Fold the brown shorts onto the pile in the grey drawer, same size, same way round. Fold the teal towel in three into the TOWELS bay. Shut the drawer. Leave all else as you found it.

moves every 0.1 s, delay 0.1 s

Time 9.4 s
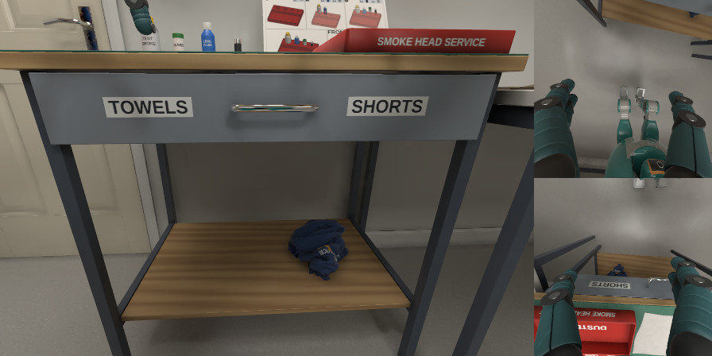C521 R552467331500600501402500481126t500425646i512574647m488574647e614432297 L453484321500600501598500519126t500575645i512426647m488426647e392440278 E490520

hold
R500498500 L500498500
R500494500e500499502 L500494500e500501502
R500489499e500497503 L500489500e500500502
R500486500e500492502 L500485500e501495501
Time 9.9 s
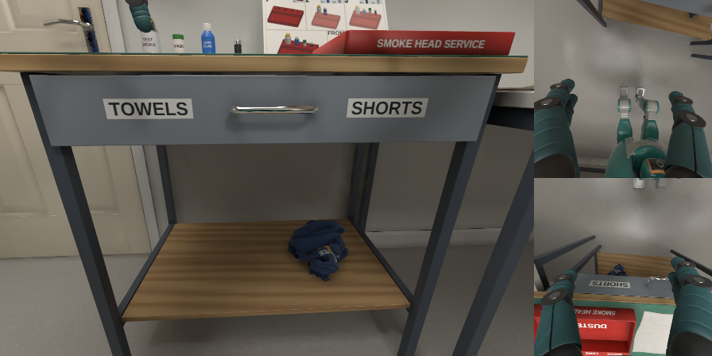C521 R552467331500600501402500481126t500425646i512574647m488574647e614433297 L453483321500600501598500519126t500575645i512426647m488426647e392441279 E490520

R500482500e499488502 L500481499e502491501
R500477500501500500500e498485501 L500477500501500500500e502486500
R500476499e498486501 L500477500e503486500
R500478499e498486502 L500479500e503487501
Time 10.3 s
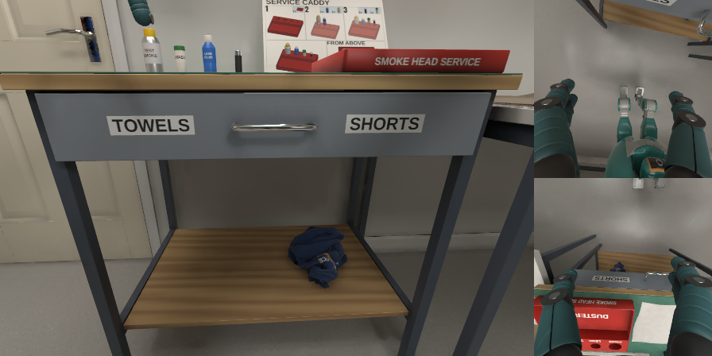C521 R552464330500600501402501481126t500425646i512574647m488574647e613434298 L453481320500600501598500519126t500575645i512426647m488426647e393444279 E490520

R500479500e498484501 L500479500e503485500
R500481501e499483500 L500481500e502484499
R500481500e499482499 L500481500e502483499
R500479500e499482499 L500479500e502482499
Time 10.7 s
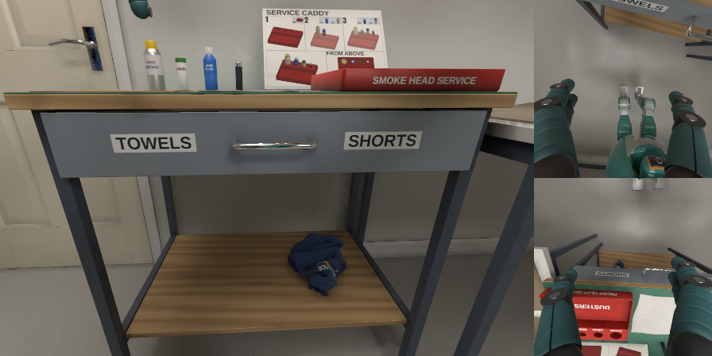C521 R552464330500600501402501481126t500425646i512574647m488574647e613435297 L453481320500600501598500519126t500575645i512426647m488426647e395445278 E490520

R500480500e499483499 L500480500e502483499
R500481500e499483499 L500480500e502483499
R500482500e499483499 L500481500e502483498
R500480500e499482499 L500481500501500500500e502482498
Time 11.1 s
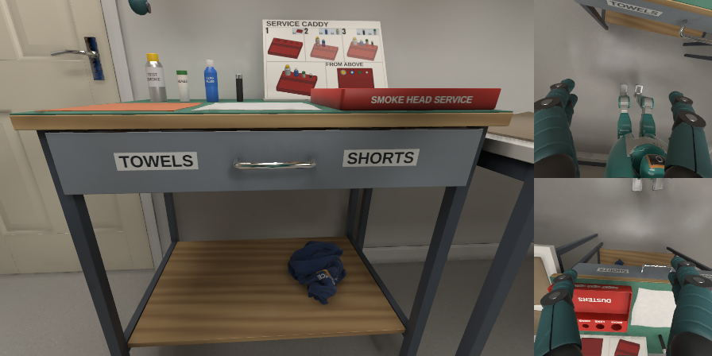C521 R553463329500600501402501481126t500425646i512574647m488574647e612436296 L454480319500600501598500519126t500575645i512426647m488426647e396446276 E490520

R500478500501500500500e499480498 L500479500e502481498
R500479500e500479497 L500478500e502479497
R500478499e499478497 L500478500e503478497
R500476499e499477496 L500476500e503477496
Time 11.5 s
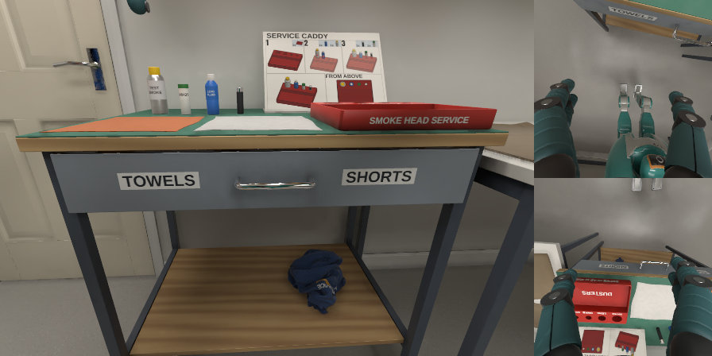C521 R553464328500600502402501481126t500425646i512574647m488574647e612437294 L454480318500600502598500519126t500575645i512426647m488426647e397447274 E490520

R500479499e499478496 L500479500e503478496
R500481500e499479496 L500481499e503479495
R500479500e499477494 L500479499501500500500e503477494
R500481499e499480494 L500481500e504480494
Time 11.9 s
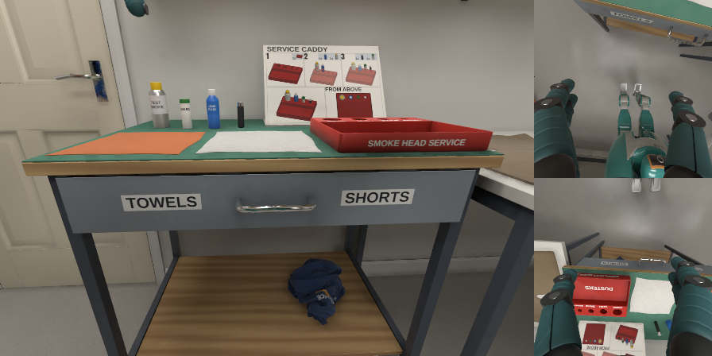C521 R553464326500600502402501481126t500425646i512574647m488574647e612437290 L454481316500600503598500519126t500575645i512426647m488426647e398447270 E490520

R500482499e499480494 L500483500e505481494
R500479501e498477492 L500479500e506476491
R500480501e497476491 L500480500e507475490
R500485501e497479491 L500485500499500500500e508479490
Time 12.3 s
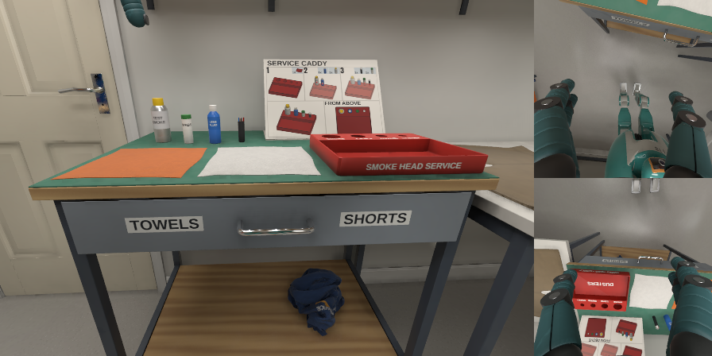C521 R553468325500600502402501481126t500425646i512574647m488574647e611440286 L454484315500600503598500519126t500575645i512426647m488426647e401450265 E490520

R500491501e496483491 L500491501e509483490
R499496502499500500500e496490495 L500496502499500500500e507490493
R499502503e497499500 L500502502499500500500e504499498
R500505502499500500500 L500506501
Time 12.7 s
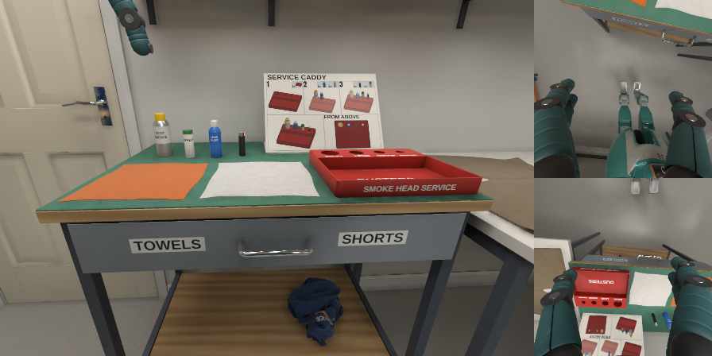C521 R553475325501600500402501481126t500425646i512574647m488574647e609444284 L454492315499600500598500519126t500575645i512426647m488426647e404455262 E490520

R500498501 L500498501
R500496499
hold
R500497499500500500500 E499500
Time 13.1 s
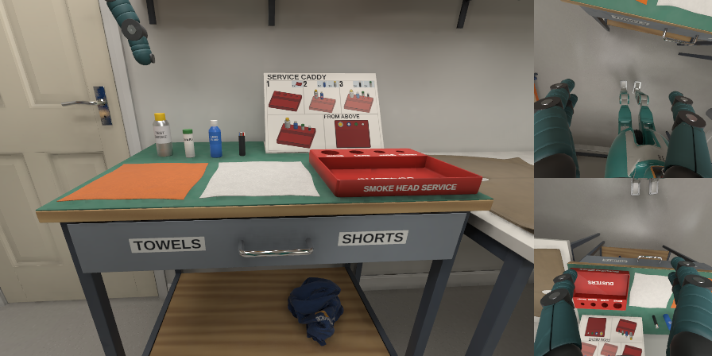C521 R553475325500600501402500481126t500425646i512574647m488574647e609444284 L454492315499600501598500519126t500575645i512426647m488426647e404454262 E490520

E486502
E459506
R500499499 E426511
L500498499 E401515
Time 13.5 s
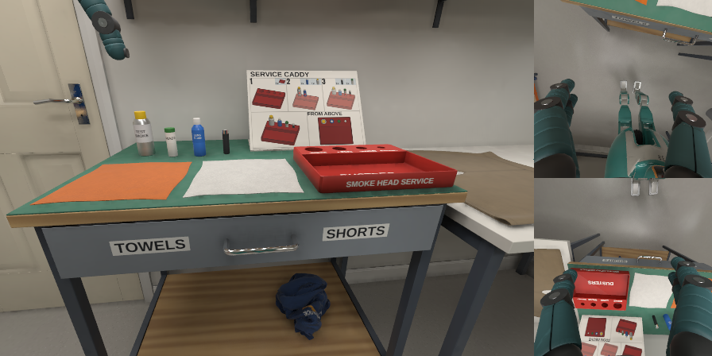C522 R539474331500600500405500467126t500425646i512574647m488574647e600443298 L443491307499600501595500532126t500575645i512426647m488426647e400454248 E482522

E391517
E402515
E431511
hold
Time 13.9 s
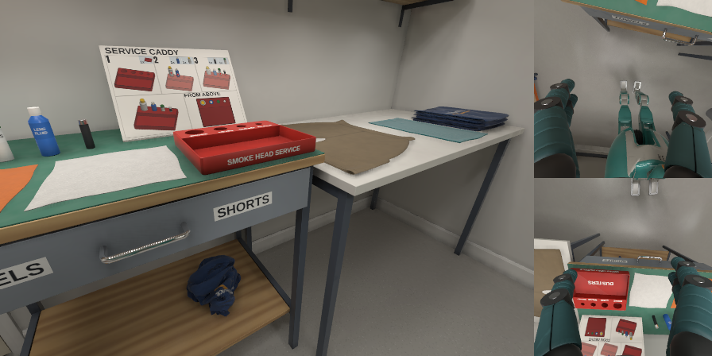C526 R493473336500600500427500431126t500425646i512574647m488574647e563442331 L415489274499600500573500569126t500575645i512426647m488426647e402452202 E457525

hold
hold
hold
hold
hold
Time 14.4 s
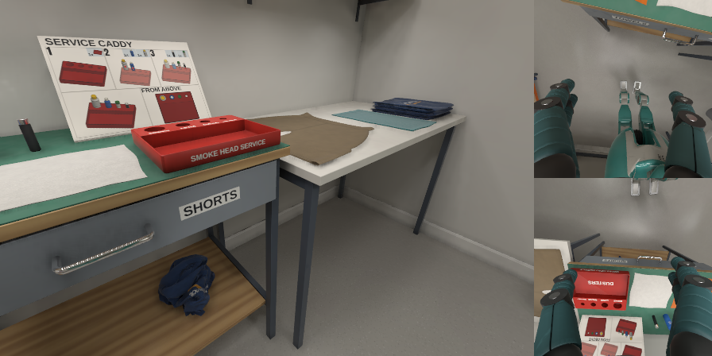C526 R487473335500600501431500427126t500425646i512574647m488574647e557442334 L413489269499600500569500573126t500575645i512426647m488426647e403452197 E454526

hold
B499499500
B498495499
B496491497
B494486496
B492482495
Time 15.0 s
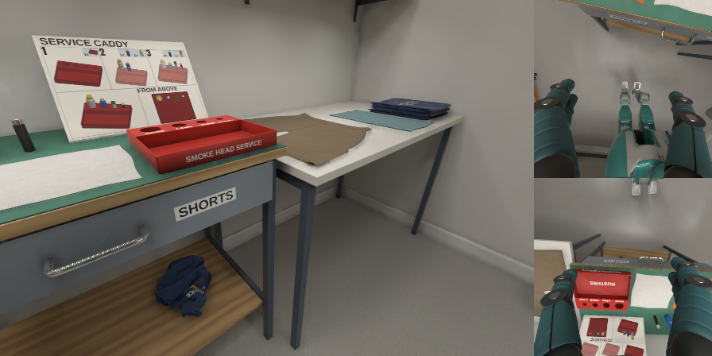C526 R487472335500600501431501427126t500425646i512574647m488574647e557442334 L413489269499600501569500573126t500575645i512426647m488426647e403452197 E454526

B490478494
B488475493
B487471492
B486469491
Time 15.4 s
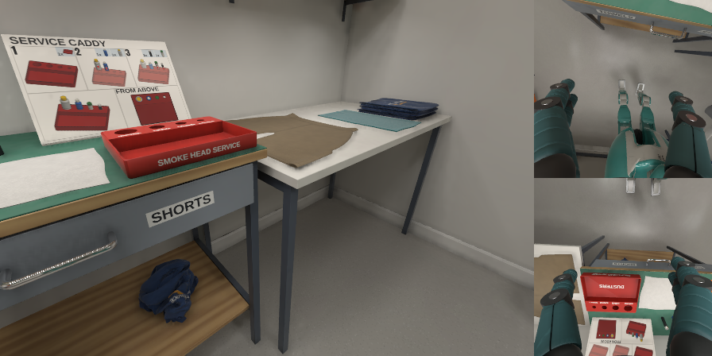C526 R487472335500600501431501427126t500425646i512574647m488574647e557442334 L413489269499600501569500573126t500575645i512426647m488426647e403452197 E454526

B485467490
B484465490
B484463490
B483463490
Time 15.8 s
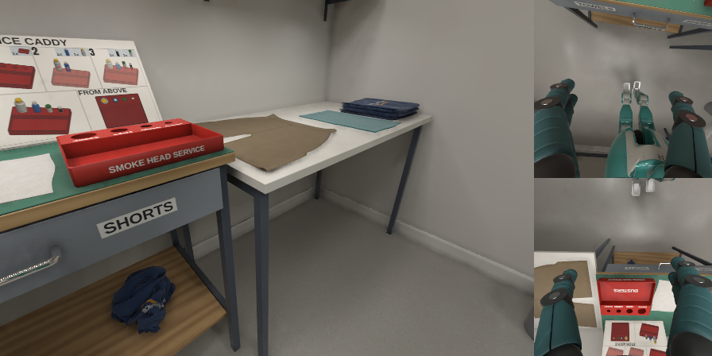C526 R487472335500600501431501427126t500425646i512574647m488574647e557442334 L413489269499600501569500573126t500575645i512426647m488426647e403452197 E454526

B483463490
B483464490
B484465490
B485466490
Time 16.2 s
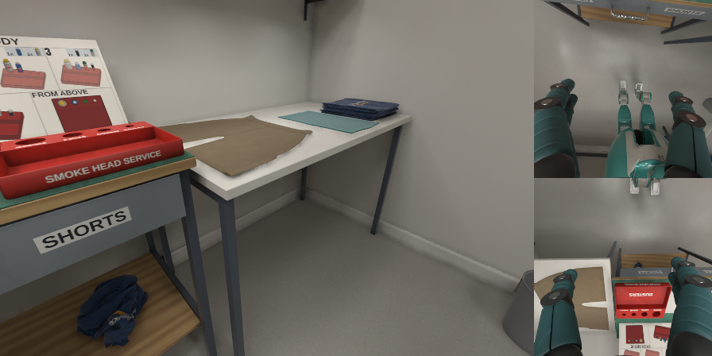C526 R487472335500600501431500427126t500425646i512574647m488574647e557442334 L413489269499600500569500573126t500575645i512426647m488426647e403452197 E454526

B486468491
B487471492
B488475493
B490478494
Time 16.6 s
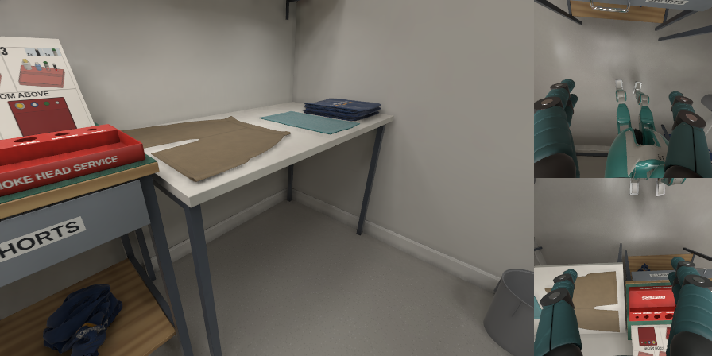C526 R487472335500600500431500427126t500425646i512574647m488574647e555442333 L413489269499600500569501573126t500575645i512426647m488426647e401452196 E454526

B492482495
B494486496
B495490497
B497494498
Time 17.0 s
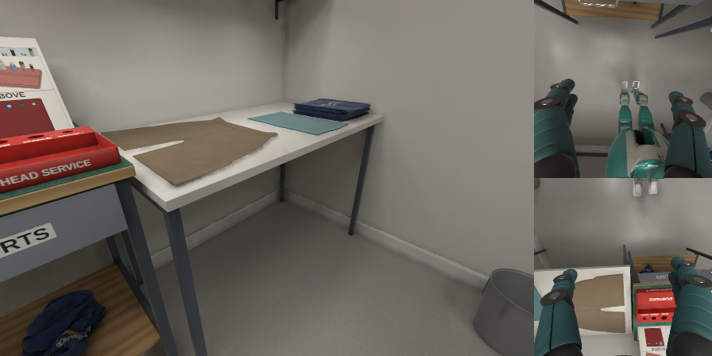C526 R487472335500600501431500427126t500425646i512574647m488574647e556442334 L413489269499600500569501573126t500575645i512426647m488426647e402452196 E454526

hold
hold
hold
hold
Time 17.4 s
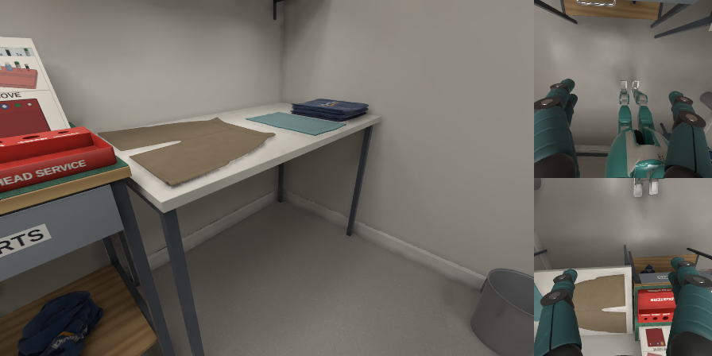C526 R487472335500600501431500427126t500425646i512574647m488574647e557442334 L413489269499600500569500573126t500575645i512426647m488426647e403452197 E454526

hold
E501500
E515504
E542511
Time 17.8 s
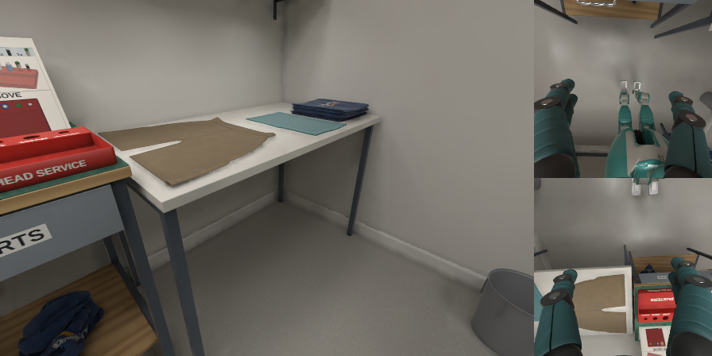C527 R489472335500600501430500428126t500425646i512574647m488574647e558442333 L414489270499600501570500572126t500575645i512426647m488426647e403452198 E455526

E577521
E607530
E626535
E631536
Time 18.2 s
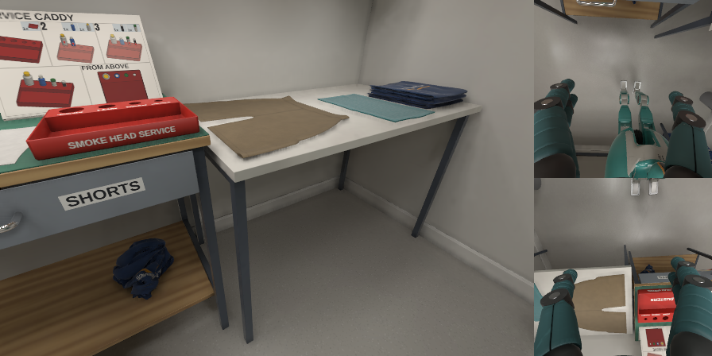C533 R532470333500600501408500461126t500425646i512574647m488574647e595439305 L437487303499600501592500539126t500575645i512426647m488426647e399449241 E478532

E620533
E595526
E560517
hold
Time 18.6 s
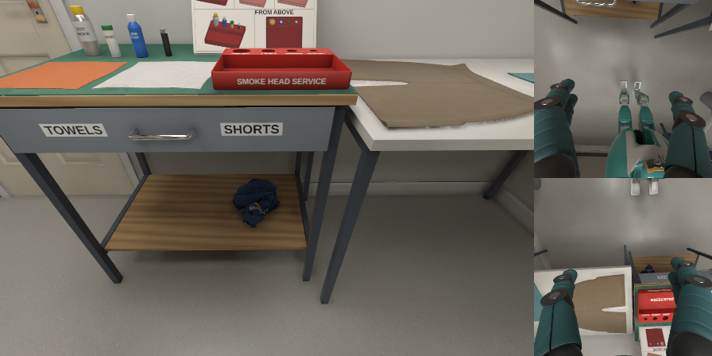C540 R575467312500600500400500505126t500425646i512574647m488574647e620437259 L476484326500600501600500495126t500575645i512426647m488426647e415447286 E503539

hold
hold
hold
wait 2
L498505502502498498500t500497500i500503500m500503500
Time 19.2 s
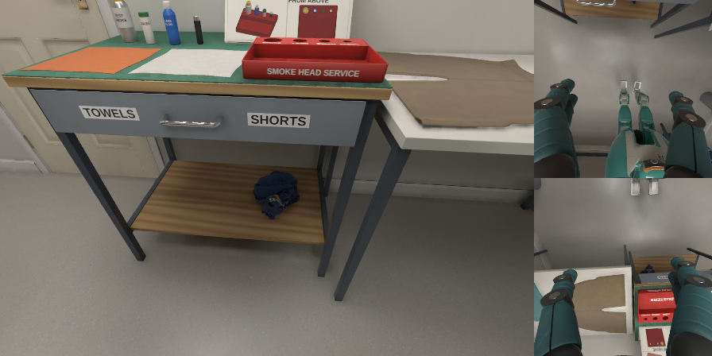C541 R578467309500600500400500509126t500425646i512574647m488574647e621436254 L480484327500600501600500491126t500575645i512426647m488426647e418447290 E506540

L496511504504495496500t500488500i500512500m500512500
L494517506505492493500t500488500i500512500m500512500
L492520508507490491500t500490500i500511500m500511500
L492523509508490490500t500493500i500511500m500511500
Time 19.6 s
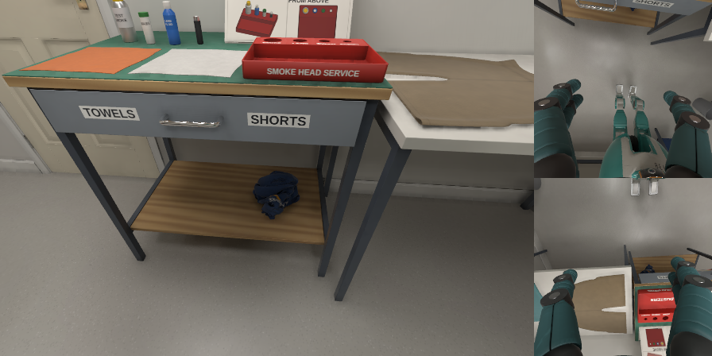C541 R578467309500600500400500509126t500425646i512574647m488574647e621436254 L479489329507599508600493500109t500564646i512438647m488438647e409451287 E506540

L492522509508490490500t500494500i500511500m500511500
L492523509508489490500t500495500i500511500m500511500
L492523509508489490500t500494500i500511500m500511500
L493523509507490490500t500493500i500511500m500511500
